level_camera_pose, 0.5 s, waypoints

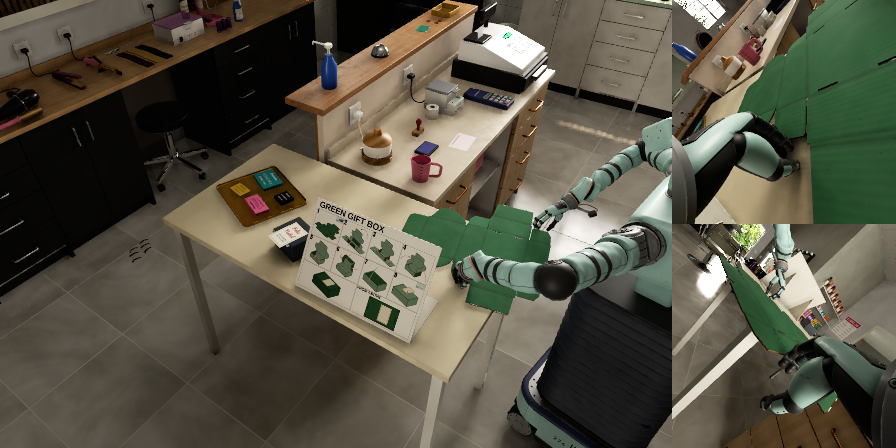R 727 1264 1423, -36 93 -12, -88 -38 -28, 44, tips 12 11 105, 18 68 105, 3 68 105. L 374 1241 1137, 0 100 0, 21 0 -98, 12, tips 13 -28 104, 17 -52 105, 3 -52 105. Base. Camera 2113, -1 65 76, 100 2 0
R682816606464593488412462472044t500500500i500500500m500500500 L594810534500600500521500402012t500500500i500500500m500500500 B500500500

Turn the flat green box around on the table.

R677816606465593487412463469044i500499499 L596810534500600501521501402018t500504500i500496500m500499500
